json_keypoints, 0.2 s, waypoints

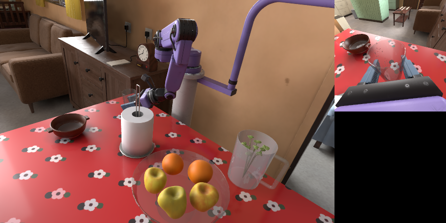R 309 -77 96, 43 -78 -45, -85 -52 10, 60. Camera 792 610 560, -64 -58 -51, -71 70 9
{"arm": {"points": [257.8, 17.0, 150.8, 342.9, -56.0, 92.3, 275.4, -97.6, 100.4]}}

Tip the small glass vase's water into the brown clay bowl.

{"arm": {"points": [233.7, 47.4, 127.1, 314.7, -30.7, 74.7, 259.3, -62.7, 75.8]}}
